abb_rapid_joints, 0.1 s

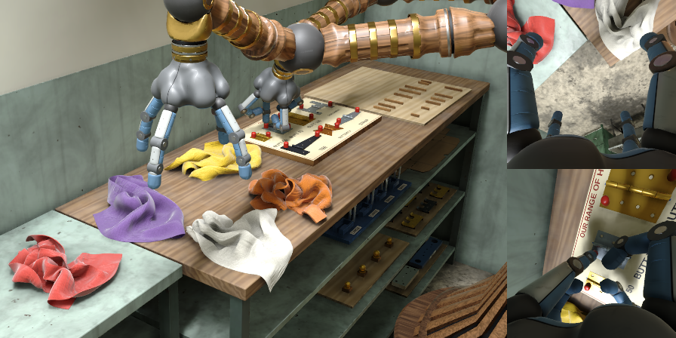R joints 5 86 -104 84 63 -87 -62, 746 80 51, 37 -25 -90, -74 51 -44, 14, tips 0 0 179, 34 0 132, 0 34 132, -34 0 132. L joints 19 78 61 80 -71 -116 -2, 519 800 258, 0 0 -100, 0 -100 0, 195, tips 0 110 179, 110 0 179, 0 -110 179, -110 0 179. Torso joints 276. Base. Camera -95 1694 746, 43 -79 -43, -87 -49 2
T_ROB_R: MoveAbsJ [5.0,85.9,-103.8,84.1,63.1,-87.4,-61.8], vmax, fine, tool0;
T_ROB_R: g_MoveTo 14.3;
T_ROB_R: Set_thumb [0.0,0.2,179.0];
T_ROB_R: Set_index [34.1,-0.1,132.0];
T_ROB_R: Set_middle [0.1,34.1,131.9];
T_ROB_R: Set_ring [-34.3,0.1,131.9];
T_ROB_L: MoveAbsJ [19.0,77.8,60.8,80.4,-71.1,-115.7,-1.8], vmax, fine, tool0;
T_ROB_L: g_MoveTo 195.4;
T_ROB_L: Set_thumb [0.0,109.7,178.8];
T_ROB_L: Set_index [109.8,0.0,178.8];
T_ROB_L: Set_middle [0.0,-109.8,178.8];
T_ROB_L: Set_ring [-109.8,0.0,178.8];
Set_torso [275.6];
Set_base [0.0,0.0,0.0];

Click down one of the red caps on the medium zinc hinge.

T_ROB_R: MoveAbsJ [4.8,84.2,-104.6,82.4,61.7,-86.0,-62.3], vmax, fine, tool0;
T_ROB_R: g_MoveTo 14.6;
T_ROB_R: Set_index [34.8,0.3,131.6];
T_ROB_R: Set_middle [0.0,34.1,132.6];
T_ROB_R: Set_ring [-34.4,0.1,131.8];
T_ROB_L: MoveAbsJ [18.9,77.8,60.8,80.1,-71.1,-115.6,-1.5], vmax, fine, tool0;
